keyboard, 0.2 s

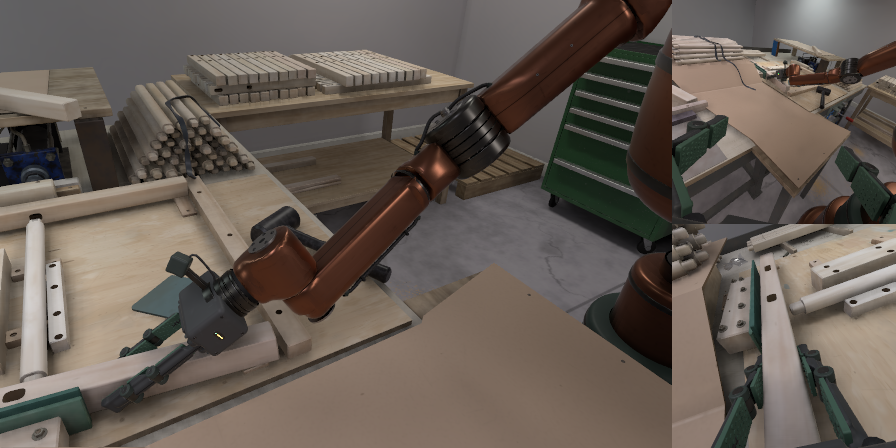R -268 494 395, -77 54 -34, -40 1 92, 41. L 665 214 167, -88 33 34, 36 3 93, 138. Camera 1285, 2 51 86, 100 -4 0

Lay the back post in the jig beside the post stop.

R> z25
